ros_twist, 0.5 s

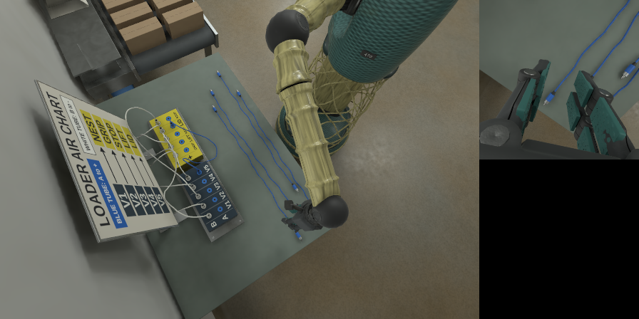R 933 -14 967, 5 -16 -99, -98 20 -8, 34. Base. Camera 1116 -165 1809, -32 -12 -94, -45 89 4

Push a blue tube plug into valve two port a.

twist: {linear: {x: 0.029, y: 0.097, z: -0.118}, angular: {x: 0.27, y: 0.06, z: -0.61}}
gripper: {position: 0.034}
cmd_vel: {linear: {x: 0.000, y: 0.000}, angular: {z: 0.000}}
